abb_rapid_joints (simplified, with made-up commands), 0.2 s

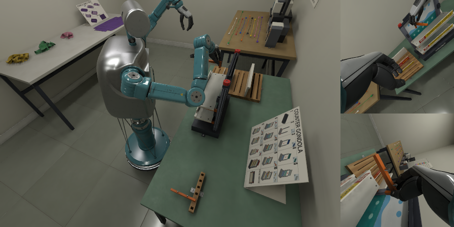R joints 78 12 -46 103 40 -87 -4, 571 1 1096, 49 -10 -87, 47 87 16, 5, tips 15 37 124, 23 57 126, 7 57 125. L joints 92 77 -40 107 101 -95 4, 431 371 1172, 0 0 -100, -87 50 0, 18, tips 15 -30 125, 24 -63 125, 6 -64 125. Torso joints 268. Base. Camera 221 -844 1600, 3 67 -74, 99 -10 -5
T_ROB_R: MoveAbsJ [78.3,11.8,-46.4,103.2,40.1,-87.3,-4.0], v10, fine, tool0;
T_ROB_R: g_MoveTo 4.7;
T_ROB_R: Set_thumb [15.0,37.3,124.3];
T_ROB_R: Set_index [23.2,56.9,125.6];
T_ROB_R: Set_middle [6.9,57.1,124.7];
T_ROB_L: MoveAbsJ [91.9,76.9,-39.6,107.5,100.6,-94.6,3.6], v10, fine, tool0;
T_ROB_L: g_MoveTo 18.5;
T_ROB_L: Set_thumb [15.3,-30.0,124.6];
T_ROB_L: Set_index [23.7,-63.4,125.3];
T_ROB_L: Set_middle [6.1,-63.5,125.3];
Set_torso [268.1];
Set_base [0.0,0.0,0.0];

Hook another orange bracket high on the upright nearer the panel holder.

T_ROB_R: MoveAbsJ [79.8,6.5,-48.7,93.9,35.1,-80.3,-5.3], v300, fine, tool0;
T_ROB_R: g_MoveTo 0.0;
T_ROB_R: Set_thumb [17.1,54.7,118.1];
T_ROB_R: Set_index [21.6,47.4,121.3];
T_ROB_R: Set_middle [6.0,48.5,120.9];
T_ROB_L: Set_thumb [15.4,-29.5,124.3];
T_ROB_L: Set_index [23.7,-63.9,125.3];
